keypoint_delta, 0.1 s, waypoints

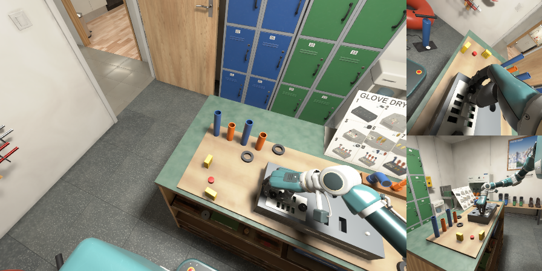R 241 626 233, 1 100 -1, -87 1 49, 17, tips 13 30 125, 24 62 126, 6 62 125, -9 41 61, -21 40 55. Base. Camera 731, 0 79 62, 100 0 0

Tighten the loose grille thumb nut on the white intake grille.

R499501498475500499522499505t503514496i498492497m500494497r499500497l500500498 B500500500
